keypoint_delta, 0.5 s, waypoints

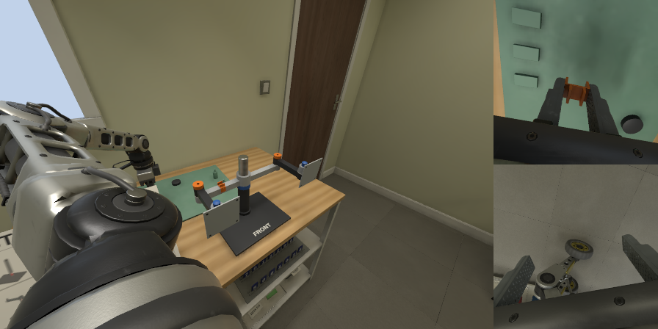R 336 508 -465, 0 100 0, -42 0 -91, 110. L -374 424 516, -1 100 0, -49 0 87, 28. Base. Head 55 30. Camera 1296, 0 50 87, 100 0 0

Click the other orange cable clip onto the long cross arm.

R500500500 L669393515513501475488501524 B500500500
